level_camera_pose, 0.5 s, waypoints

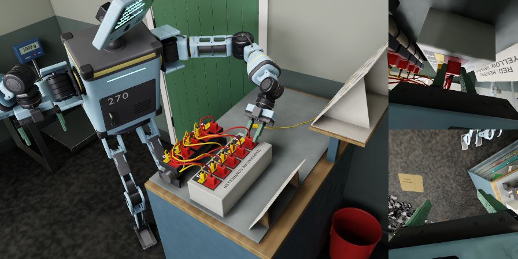R -568 626 874, 0 100 0, 85 0 52, 110. L 126 810 987, -47 66 -58, 77 0 -63, 31. Base. Camera 936, -7 60 80, 99 11 0
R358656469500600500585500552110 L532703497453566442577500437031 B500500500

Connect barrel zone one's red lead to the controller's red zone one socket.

R358657468500600500585500552110 L531705496453567443577501437018
